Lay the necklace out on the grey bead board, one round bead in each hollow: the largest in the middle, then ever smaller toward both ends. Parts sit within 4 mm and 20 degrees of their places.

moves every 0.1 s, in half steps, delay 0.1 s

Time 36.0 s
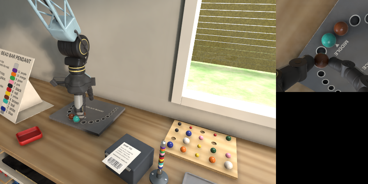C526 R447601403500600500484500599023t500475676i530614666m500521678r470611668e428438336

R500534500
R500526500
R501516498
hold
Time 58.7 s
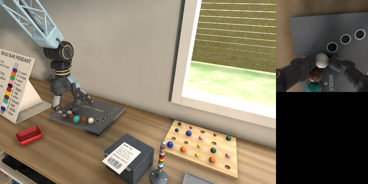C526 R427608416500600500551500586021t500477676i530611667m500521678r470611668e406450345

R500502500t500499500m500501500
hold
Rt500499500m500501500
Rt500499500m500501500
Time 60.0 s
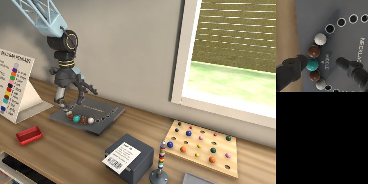C526 R436596413500600501543499590049t500463676i530620661m500535678r470624658e410442340

R604486465500472500500
R604488465500472500500i500505496
R605490464500472500500
R605492464500472500500
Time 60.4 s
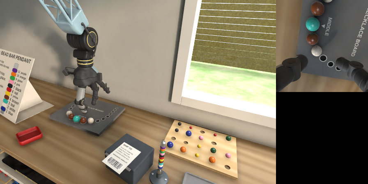C526 R457593406500600500524500597049t500463676i530623659m500535678r470624657e426437335

R605494464500472500500i500501499
R603494463500472500500
R603496463500474500500e565500479
R604498461500474500500
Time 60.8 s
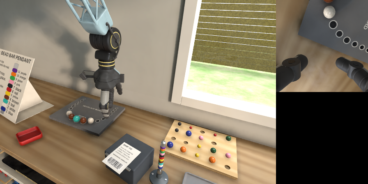C526 R476592399500600500506500600049t500463676i530625657m500535678r470624657e442436331

R602502460500474500500
R602504457500474500500
R601506454501474498500
R598506455501474498500
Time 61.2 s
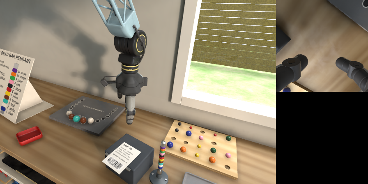C526 R498593390499600500487500599049t500463676i530625657m500535678r470624657e457436325

R599508453500474500500
R598510452500476500500
R593512452500476500500
R587512455500478500500
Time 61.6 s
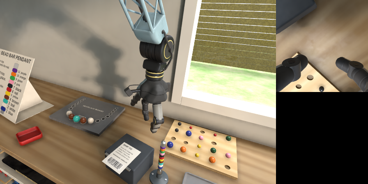C526 R521595379499600500466500594049t500463676i530625657m500535678r470624657e472439318

R576510460501482498500
R560508467501486498500
R543506477501490498500
R528504485500492500500
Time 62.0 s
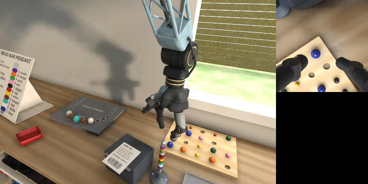C526 R535597371500600500454500589049t500463676i530625657m500535678r470624657e483442312

R514502492
R504500498
hold
hold
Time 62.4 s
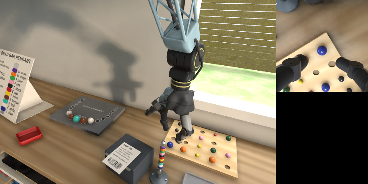C526 R538597370499600500452500587049t500463676i530625657m500535678r470624657e486443311

R500514500t500503500m500498500
R499526502t500506500m500494500
R499538502
R499542502t500506500m500494500
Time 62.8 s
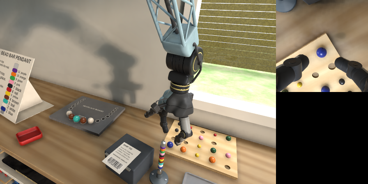C526 R538601370500600500452500588042t500466676i530625657m500531678r470624657e486445312

R500540500t500506500m500494500
R502532501t500506500m500494500
R500522500t500506500m500494500
R500512500t500506500m500494500
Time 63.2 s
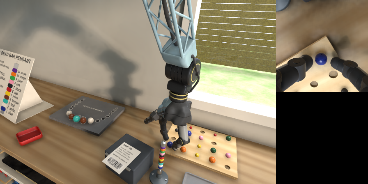C526 R538609370499600500452500588029t500473676i530625657m500525678r470624657e488450314

Rt500506500m500494500
Rt500506500m500494500
Rt500501499m500494499
Rt500504498i500499501m500496498r500499501
Ri500496504m500495498r500495504
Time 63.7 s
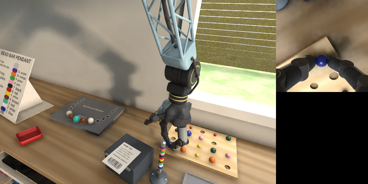C526 R538609370500600500452500588019t500477677i530625657m500519679r470624657e489451314

Rt500505498i500494505r500494505
R498496499r500493506
R498490499t500504499i500497503m500495498r500494505
R500480500r500494505
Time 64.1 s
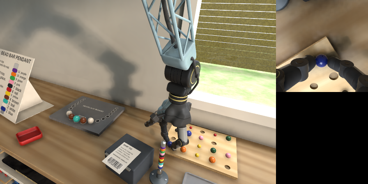C526 R538609370500600500452500588019t500477676i530617664m500519679r470619661e489451314

R500470500i500501499r500494504
R500464500e483476497
R500464500i500499501r500497502e483476497
R500468500i500498502e488480493
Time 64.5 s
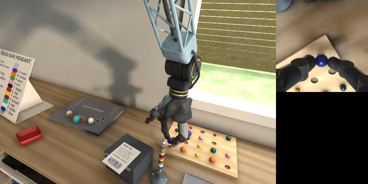C526 R538604370500600500452500588019t500477676i530616664m500519678r470612667e487447313

R501472498e493484493
R501484498i500500499e496490495
Re498496499
Ri500500499
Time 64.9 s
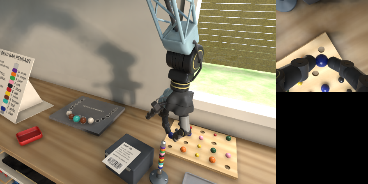C526 R538598370500600500452500588019t500477676i530614666m500519678r470611668e485443312

R500500500i500496503
R497498501
R490498505
R478496510
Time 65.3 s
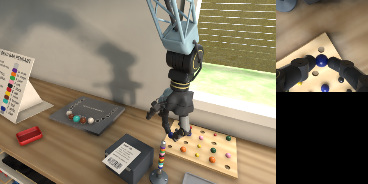C526 R538598370500600500452500588019t500477676i530612667m500519678r470611668e485443312

R461492518500498500500
R445490525500496500500
R430490534498496499500
R414490541498496499500
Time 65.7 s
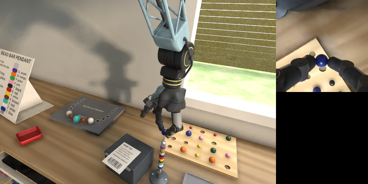C526 R530597374500600500451500587019t500477676i530611668m500519678r470611668e481441314

R406492545500494500500
R403494546500494500500
R404500544500494500500
R403502546
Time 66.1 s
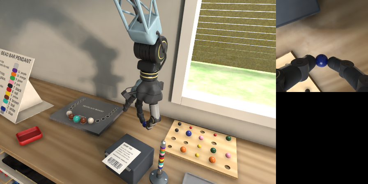C526 R512595383500600500447500585019t500477676i530611668m500519678r470611668e470438319

R403502546499496502500
R404502544499494502500
R404502544500494500500
R403500543500494500500
